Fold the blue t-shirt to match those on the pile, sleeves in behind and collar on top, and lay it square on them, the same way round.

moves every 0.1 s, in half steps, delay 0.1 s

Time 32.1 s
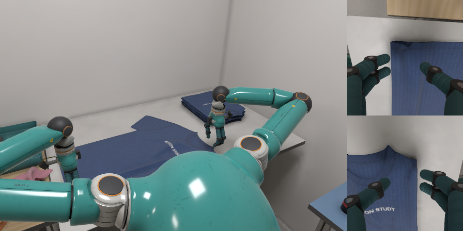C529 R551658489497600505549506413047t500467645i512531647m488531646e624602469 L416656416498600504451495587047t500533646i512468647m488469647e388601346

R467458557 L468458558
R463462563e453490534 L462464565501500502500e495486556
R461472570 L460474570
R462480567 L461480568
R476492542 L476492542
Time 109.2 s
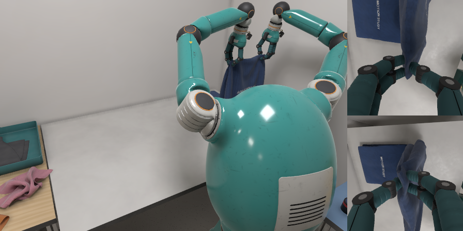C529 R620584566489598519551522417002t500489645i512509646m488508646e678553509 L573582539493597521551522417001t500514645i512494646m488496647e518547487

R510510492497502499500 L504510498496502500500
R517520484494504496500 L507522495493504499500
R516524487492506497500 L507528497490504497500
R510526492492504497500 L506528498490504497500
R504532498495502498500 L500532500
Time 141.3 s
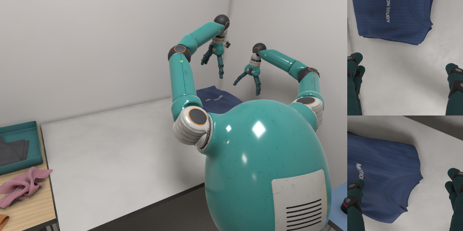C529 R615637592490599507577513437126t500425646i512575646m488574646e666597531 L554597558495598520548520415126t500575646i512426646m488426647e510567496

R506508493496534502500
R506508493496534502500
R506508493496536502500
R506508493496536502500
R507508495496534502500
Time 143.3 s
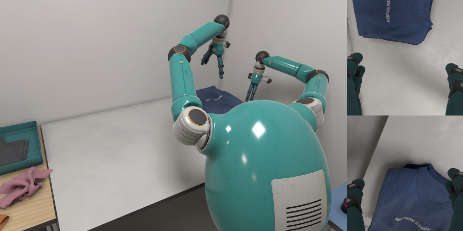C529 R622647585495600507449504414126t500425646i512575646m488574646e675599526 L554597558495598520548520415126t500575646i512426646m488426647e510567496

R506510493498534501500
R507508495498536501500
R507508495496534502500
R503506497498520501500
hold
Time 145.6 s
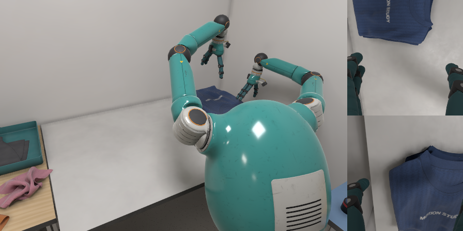C529 R619652591487599503422491438126t500433646i512599632m488600632e669603530 L554597558495598520548520415126t500575646i512426646m488426647e510567496

R486514523497508510500t500501500
R487516521497508510500t500501500
R489516520496508510500t500501500
R490518519496508510500t500501500
R490520517497508510500t500501500
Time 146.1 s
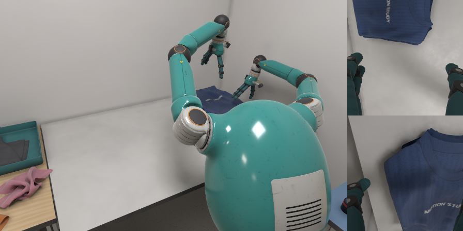C529 R615655597478597501419482444126t500434646i512599632m488600632e665606532 L554597558495598520548520415126t500575646i512426646m488426647e510567496

R492522516499506507500t500502500
R492526516499504507500
R491532515499502507500t500502500
R491536515498502505500t500502500
R492532512496502506500t500503500
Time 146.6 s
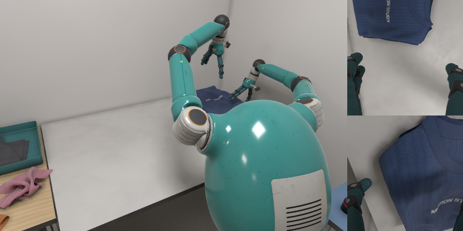C529 R612662601470595500418475449126t500437647i512599632m488600632e661610534 L554597558495598520548520415126t500575646i512426646m488426647e510567496

R493526509498502505500t500503500
R493516503500504504500t500503500
R488508496499502503500t500504500
R479502491t500504500
R471500486t500504500
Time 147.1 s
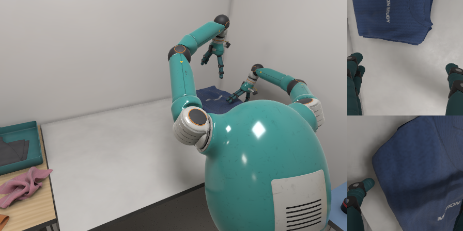C529 R610668603466594499418470451126t500441647i512599632m488599632e658614535 L554597558495598520548520415126t500575646i512426646m488426647e510567496

R471494486t500504500
R475490486t500504499
R477484486t500504499
R480482489t500504499
R488486492t500505499
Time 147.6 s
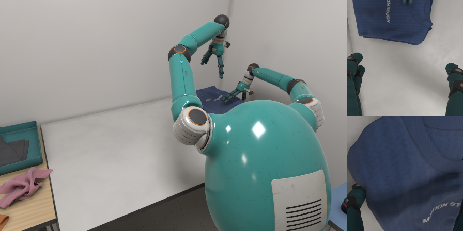C529 R603666599466594499418470451126t500448646i512599632m488599632e658613535 L554597558495598520548520415126t500575646i512426646m488426647e510567496

R494494496
Rt500503499
hold
Rt500502499
Rt500504499
Rt500505499
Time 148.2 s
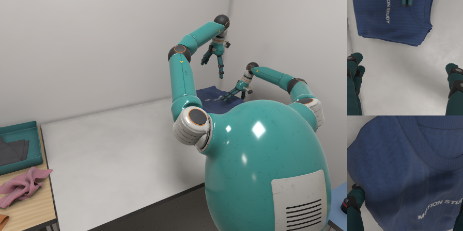C529 R601664598466594499418470451126t500451644i512599632m488599632e658612535 L554597558495598520548520415126t500575646i512426646m488426647e510567496

R497500499t500506499
Rt500506499
Rt500507499
Rt500506499
Rt500503499
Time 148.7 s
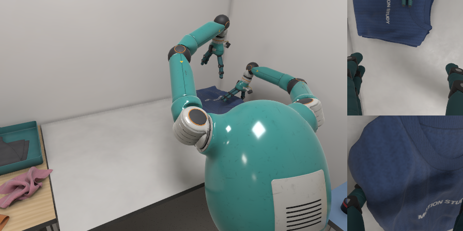C529 R601664598466594499418470451124t500458643i512599632m488599632e658612535 L554597558495598520548520415126t500575646i512426646m488426647e510567496

hold
Rt500501498
Rt500503498
Rt500504498
Rt500505498
Rt500506498
Rt500504499
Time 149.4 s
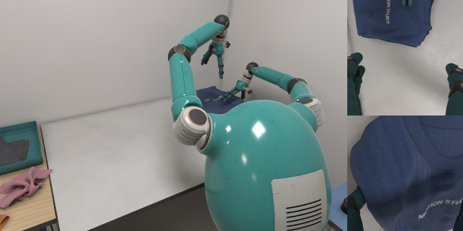C529 R601664598466594499418470451119t500463640i512599632m488599632e658612535 L554597558495598520548520415126t500575646i512426646m488426647e510567496

Rt500503499
Rt500503498
Rt500502498 L498502501
Rt500502498 L490520506497500499500
Rt500502498 L475542512496498500500
Rt500502499 L468554517495498498500
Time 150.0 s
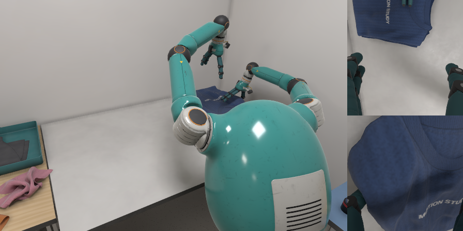C529 R601664598466594499418470451115t500467637i512599632m488599632e658612535 L553600559495598519549519415126t500575646i512426646m488426647e508570497

Rt500501500 L470556517495498498500
Rt500500501 L472558516495498498500
L473558513495498498500
Rt500502499 L473556513496498500500
Rt500502498 L476556514496498500500
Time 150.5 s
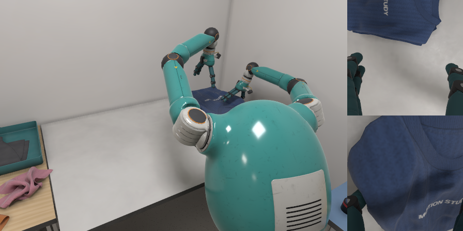C529 R601664598466594499418470451115t500467637i512599632m488599632e658612535 L545614563496599514551514415126t500575646i512426646m488426647e503577499

R500500500 L479558513495498498500
Rt500501500 L479560511495498498500
Rt500500501 L480558508495498498500
Rt500499501 L482558509495498498500
L484558509495498498500
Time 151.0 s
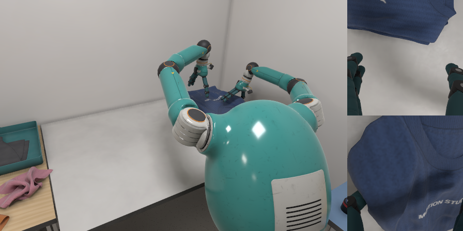C529 R601664598466594499418470451113t500469636i512599632m488599632e658612535 L539630567497600509552509415126t500575646i512426646m488426647e499586501

Rt500501499 L487560505495498498500
L489560505496498500500
L489560505496498500500
L493560503495498498500
Rt500499501 L494560502
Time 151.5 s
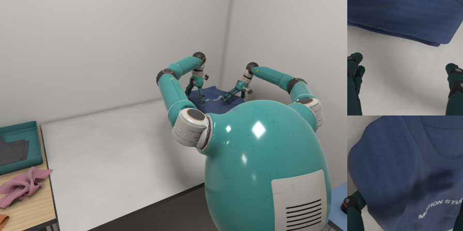C529 R601664598466594499418470451113t500469635i512599632m488599632e658612535 L535647568499600504554504416126t500575646i512426646m488426647e498595502

L494562500497500499500
L494562500497500499500
Rt500501499 L494562502497500499500
L496560502497500499500
L500540500
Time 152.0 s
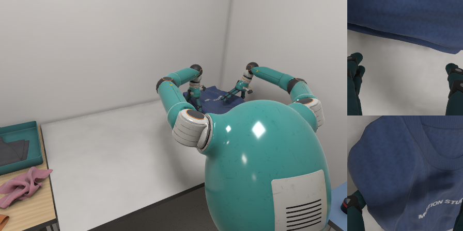C529 R601664598466594499418470451114t500468636i512599632m488599632e658612535 L534664569500600501554501416126t500575646i512426646m488426647e498605503

L500514500
Rt500499501
Rt500499502
Rt500499501
Rt500501499
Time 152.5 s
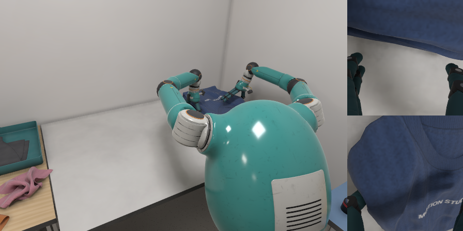C529 R601664598466594499418470451114t500468636i512599632m488599632e658612535 L534669569500600500554500416126t500575646i512426646m488426647e498607503

hold
L500500500
L503500503
Rt500499501 L509500505
Rt500499502 L511500506
L511500506
Rt500501499 L509500505
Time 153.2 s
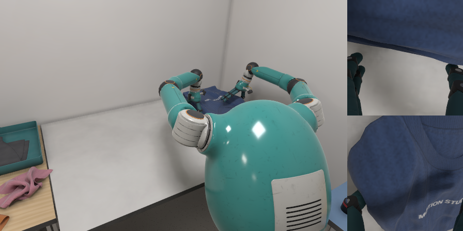C529 R601664598466594499418470451114t500468636i512599632m488599632e658612535 L535670570500600500555500416126t500575646i512426646m488426647e500608504

L509500505
L511500506
L511500506
Rt500499501 L509500505
Rt500499502 L509500507
